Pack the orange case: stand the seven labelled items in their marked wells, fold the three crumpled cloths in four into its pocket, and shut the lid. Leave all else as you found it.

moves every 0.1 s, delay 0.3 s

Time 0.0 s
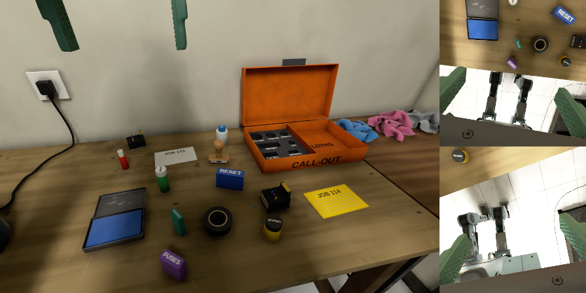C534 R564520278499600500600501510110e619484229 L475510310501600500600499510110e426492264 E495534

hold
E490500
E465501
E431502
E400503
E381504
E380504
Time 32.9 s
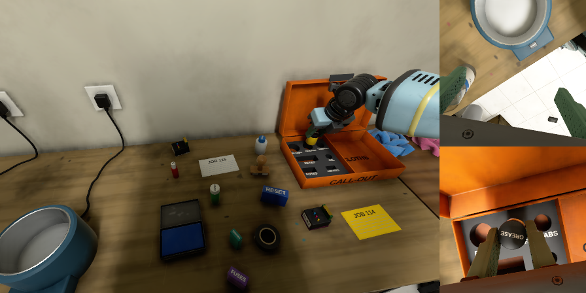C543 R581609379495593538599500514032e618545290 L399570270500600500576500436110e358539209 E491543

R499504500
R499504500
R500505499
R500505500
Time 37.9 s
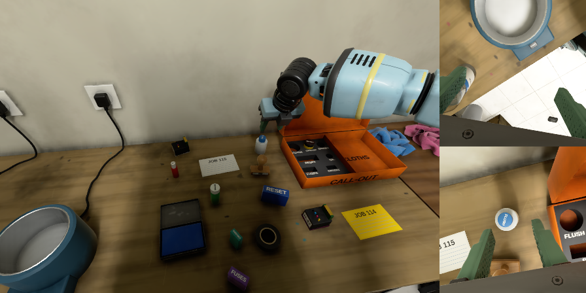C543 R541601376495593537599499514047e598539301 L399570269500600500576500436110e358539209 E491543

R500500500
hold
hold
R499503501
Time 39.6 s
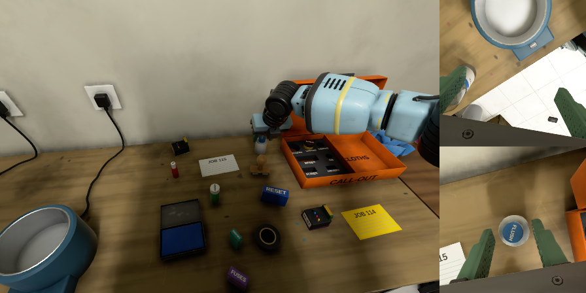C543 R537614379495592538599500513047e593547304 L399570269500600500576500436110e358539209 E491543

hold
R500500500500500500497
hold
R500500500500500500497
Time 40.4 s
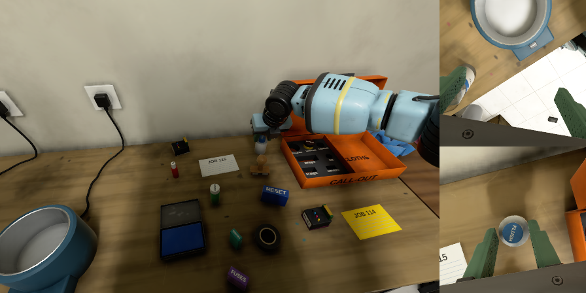C543 R537614379495592538599500513038e593547304 L399570269500600500576500436110e358539209 E491543

hold
R500500500500500500497
hold
R500500500500500500497
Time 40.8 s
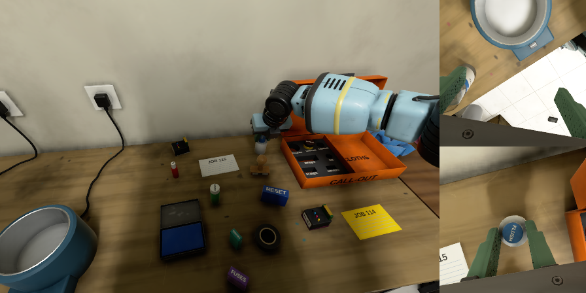C543 R537614379495593538599500513032e593547304 L399570269500600500576500436110e358539209 E491543

hold
R500500500500500500497
hold
R500500500500500500497
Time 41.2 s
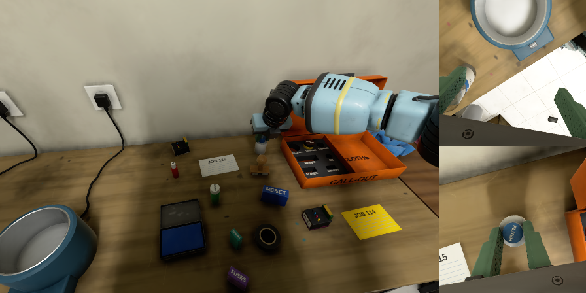C543 R537614379495593538599500513026e593547304 L399570269500600500576500436110e358539209 E491543

hold
hold
R500500500500500500497
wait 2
R500493498
R500486497
R500479496
R500476493e506483497
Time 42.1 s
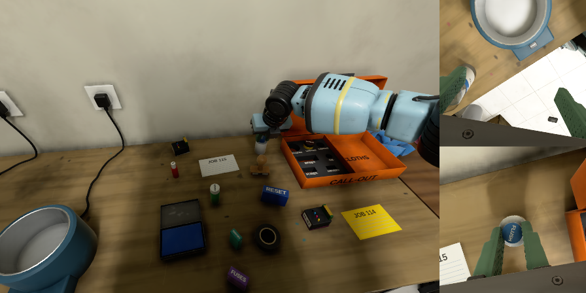C543 R538614379495593537599500513023e593547304 L399570269500600500576500436110e358539209 E491543

R501472493
R503472494
R510477495
R518483496
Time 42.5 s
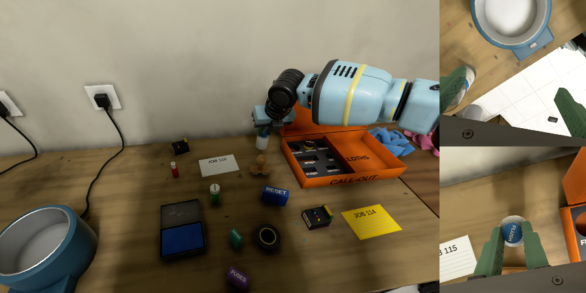C543 R538605377495592538599500513023e595542303 L399570269500600500576500436110e358539209 E491543

R524491497
R528497499
R529500500
R529501500
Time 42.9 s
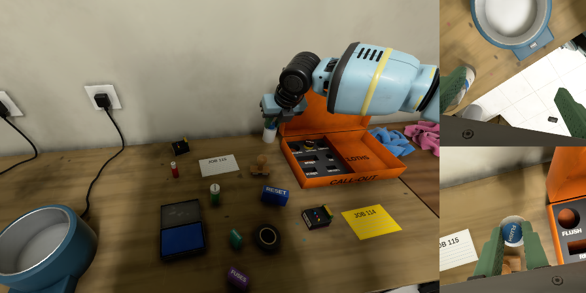C543 R543596375495592538599500513023e600537300 L399570269500600500576500436110e358539209 E491543

R529500499e517499490
R529501499e516499490
R527504501e514503491
R524509502e511505493
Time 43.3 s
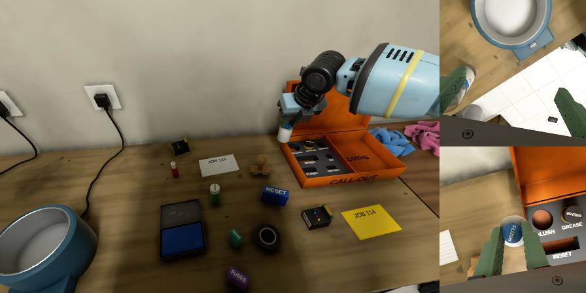C543 R556596375495592538599500513023e608538296 L399570269500600500576500436110e358539209 E491543

R514515504
R504518505
R500516505
R499511503
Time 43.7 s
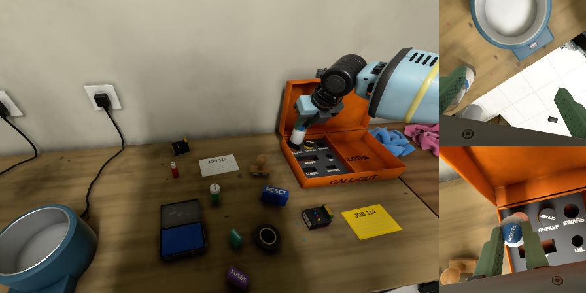C543 R567598375494592538599500513023e615539292 L399570269500600500576500436110e358539209 E491543

R499505501
hold
hold
R500500500
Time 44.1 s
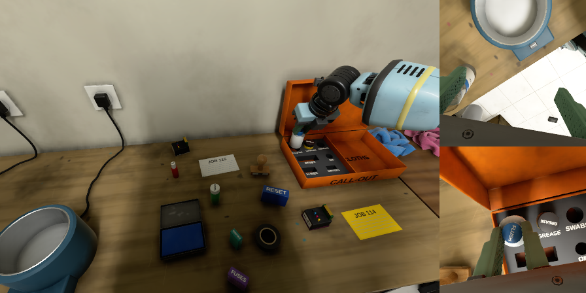C543 R567604377495593538599500513023e614542293 L399570269500600500576500436110e358539209 E491543

R500502500
hold
R500502500
R500502500
R500502499
